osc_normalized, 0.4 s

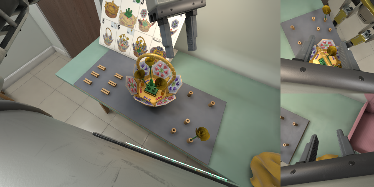R 369 -415 257, 52 24 -82, 42 -91 0, 40. L 364 7 294, -46 -42 -78, -67 74 -1, 51. Base. Head 19 60. Camera 103 21 504, 47 16 -87, 32 -95 0

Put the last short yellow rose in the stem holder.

[0.000, 0.000, 0.000, 0.000, 0.000, 0.000, 0.27, -0.372, -0.363, -0.213, 0.102, -0.074, 0.214, 0.07, 0.000, 0.000, 0.000, 0.000, 0.000]
